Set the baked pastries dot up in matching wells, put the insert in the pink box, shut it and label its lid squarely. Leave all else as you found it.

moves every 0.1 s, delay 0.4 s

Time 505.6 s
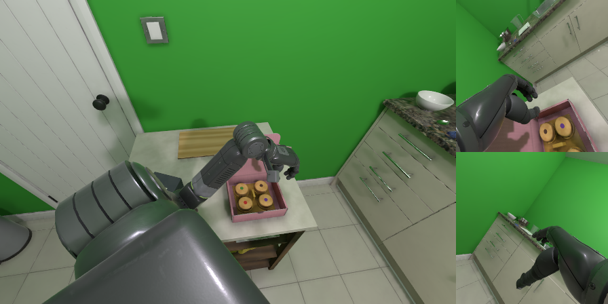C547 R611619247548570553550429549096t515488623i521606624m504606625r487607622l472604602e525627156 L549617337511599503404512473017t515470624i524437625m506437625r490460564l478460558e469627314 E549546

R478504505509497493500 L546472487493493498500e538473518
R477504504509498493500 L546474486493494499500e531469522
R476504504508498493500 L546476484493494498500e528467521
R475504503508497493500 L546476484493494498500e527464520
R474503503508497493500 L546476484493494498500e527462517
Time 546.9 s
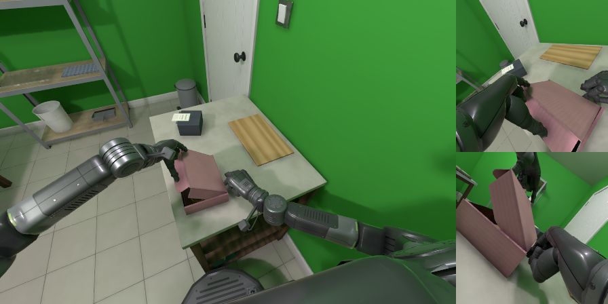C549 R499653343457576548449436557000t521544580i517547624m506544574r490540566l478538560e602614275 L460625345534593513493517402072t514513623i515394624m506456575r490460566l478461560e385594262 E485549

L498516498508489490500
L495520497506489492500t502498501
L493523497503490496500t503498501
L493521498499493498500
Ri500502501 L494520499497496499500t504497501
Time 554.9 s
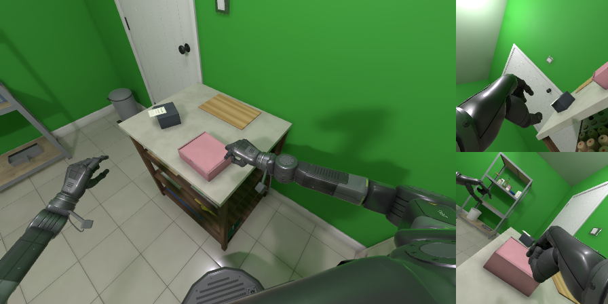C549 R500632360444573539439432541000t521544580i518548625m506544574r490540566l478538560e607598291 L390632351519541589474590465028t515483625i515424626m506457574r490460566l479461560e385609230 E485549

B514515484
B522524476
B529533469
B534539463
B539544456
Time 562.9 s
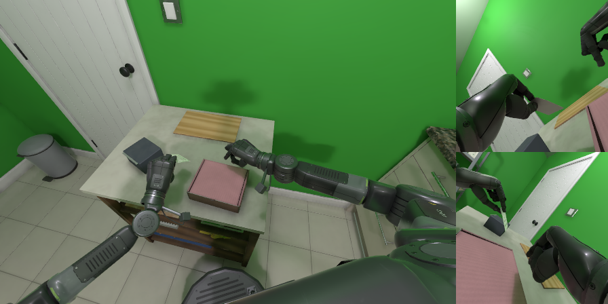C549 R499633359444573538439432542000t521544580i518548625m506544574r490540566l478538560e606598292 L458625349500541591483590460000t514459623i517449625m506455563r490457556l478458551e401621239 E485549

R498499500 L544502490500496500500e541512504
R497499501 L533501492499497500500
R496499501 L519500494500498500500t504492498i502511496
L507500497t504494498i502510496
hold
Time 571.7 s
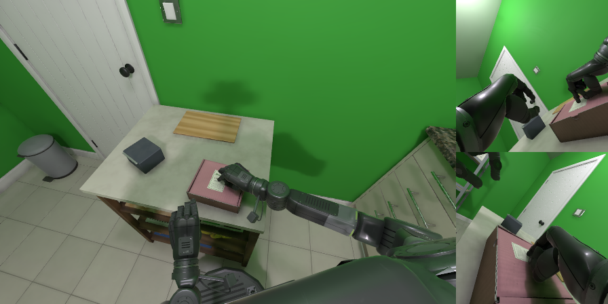C549 R493646343444573538439432541000t521544580i517549625m506544574r490540566l478538560e602611280 L474628309487542590499591458006t515468624i516437625m506457574r490460566l479461560e411628215 E485549

R499509498
Ri499503501
Ri500503501 L499500501
R498504501
hold
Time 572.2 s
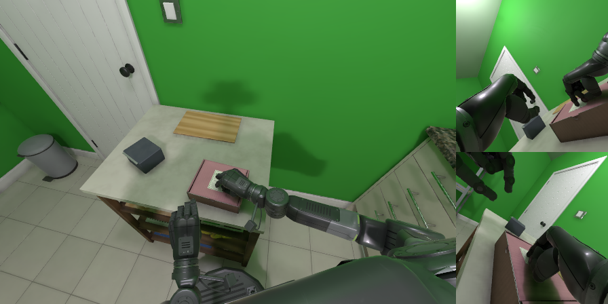C549 R491647337444573538439432541000t521544580i517549625m506544574r490540566l478538560e602613277 L474628309487542590499591458006t515468624i516437625m506457574r490460566l479461560e411628215 E485549

R498502501
R498497501i499500500
R498491501i500499500
R498483502
R502477500i501495499
R512471498i500496499
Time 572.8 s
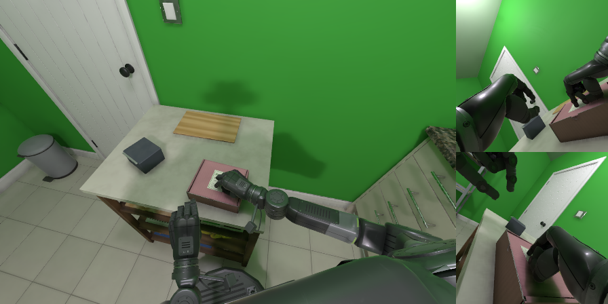C549 R491647337444573538439432541000t521544580i517552625m506544574r490540566l478538560e602613277 L474628309487542590499591458006t515468624i516437625m506457574r490460566l479461560e411628215 E485549

R523468496
R531469495
R536471493
R537473493
R533475494
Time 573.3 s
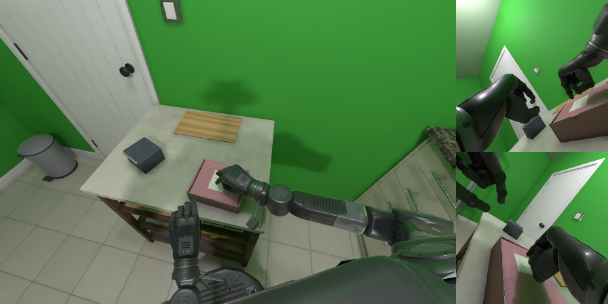C549 R494637336444573538439432541000t521544580i517548625m506544574r490540566l478538560e610602283 L475628308487542590499591458006t515468624i516437625m506457574r490460566l479461560e411628215 E485549

R524480495
R517486497
R508493499
hold
hold
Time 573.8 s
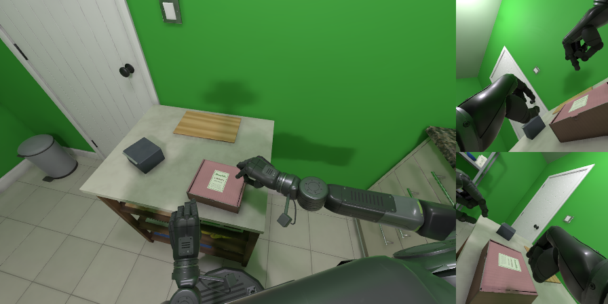C549 R512623333444573538439432541000t521544580i517547624m506544574r490540566l478538560e624585274 L474628308487542590499591458006t515468624i516437625m506457574r490460566l479461560e411628215 E485549

hold
hold
R499500501
R499500502
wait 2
R498500501
hold
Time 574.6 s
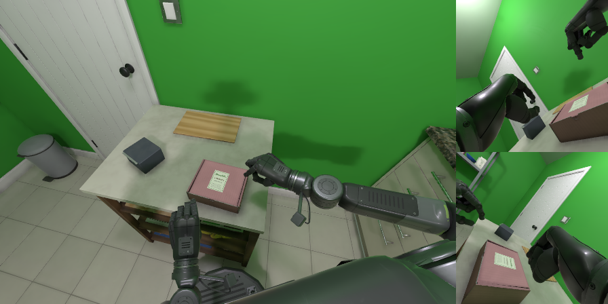C549 R515620332444573538439432541000t521544580i517547624m506544574r490540566l478538560e625583272 L474628308487542590499591458006t515468624i516437625m506457574r490460566l479461560e411628215 E485549

hold
hold
hold
hold
hold
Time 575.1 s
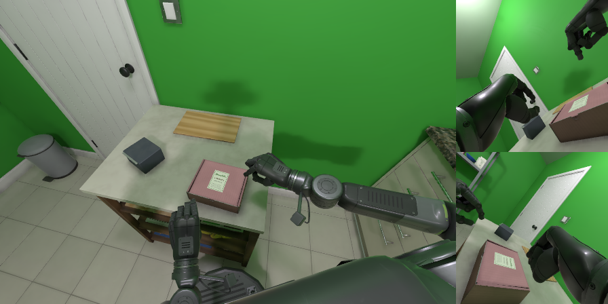C549 R515620332444573538439432541000t521544580i517547624m506544574r490540566l478538560e625583272 L474628308487542590499591458006t515468624i516437625m506457574r490460566l479461560e411628215 E485549

hold
hold
hold
hold
hold
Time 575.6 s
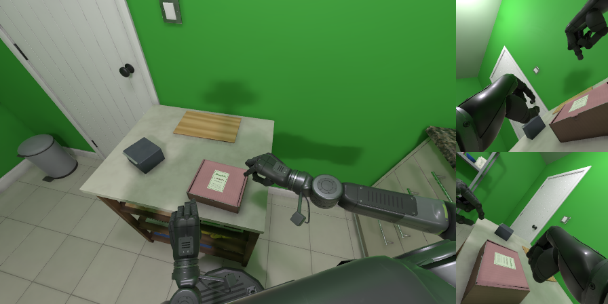C549 R515620332444573538439432541000t521544580i517547624m506544574r490540566l478538560e625583272 L474628308487542590499591458006t515468624i516437625m506457574r490460566l479461560e411628215 E485549

hold
hold
hold
hold
hold
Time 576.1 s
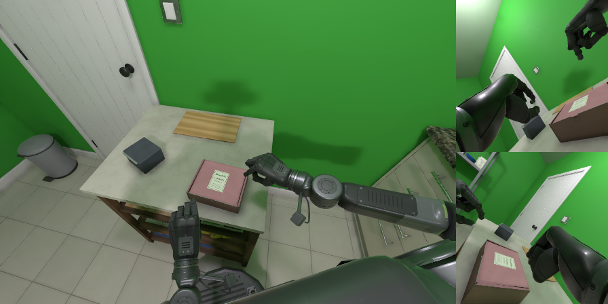C549 R515620332444573538439432541000t521544580i517547624m506544574r490540566l478538560e625583272 L474628308487542590499591458006t515468624i516437625m506457574r490460566l479461560e411628215 E485549

done
